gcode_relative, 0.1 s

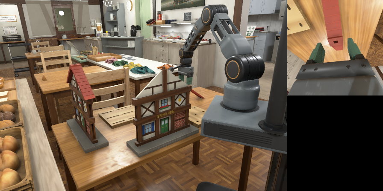R 413 -343 149, 0 1 -100, 84 -54 0, 66. Base. Camera 25 930 521, 46 -82 -33, -88 -47 -4

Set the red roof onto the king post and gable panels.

G91 G1 X-0.8 Y0.4 Z-0.1
